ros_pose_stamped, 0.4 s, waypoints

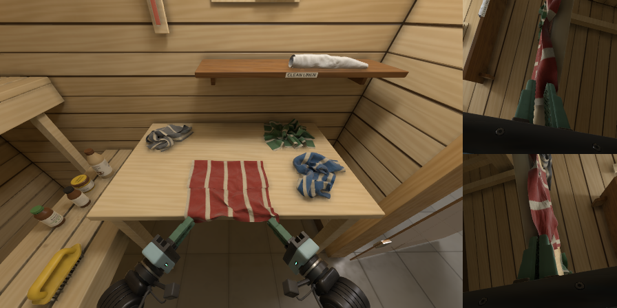R 420 -124 797, 84 53 -8, 9 2 100, 2. L 420 126 801, 84 -54 2, 2 -1 -100, 13. Base. Head 0 42. Camera 215 0 1264, 74 0 -67, 0 -100 0
right_pose: {position: {x: 0.4203, y: -0.1243, z: 0.7972}, orientation: {x: 0.364, y: 0.640, z: 0.598, w: 0.317}}
right_gripper: {position: 0.0018}
left_pose: {position: {x: 0.4199, y: 0.1258, z: 0.8006}, orientation: {x: -0.333, y: 0.615, z: -0.626, w: 0.344}}
left_gripper: {position: 0.0134}
base: {forward: 0.0000, left: 0.0000, turn_left: 0.000}
head: {pan: -0.002, tilt: 0.732}

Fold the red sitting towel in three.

right_pose: {position: {x: 0.4203, y: -0.1244, z: 0.7975}, orientation: {x: 0.364, y: 0.640, z: 0.598, w: 0.317}}
right_gripper: {position: 0.0004}
left_pose: {position: {x: 0.4138, y: 0.1260, z: 0.7963}, orientation: {x: -0.397, y: 0.647, z: -0.588, w: 0.278}}
left_gripper: {position: 0.0601}
head: {pan: -0.004, tilt: 0.732}
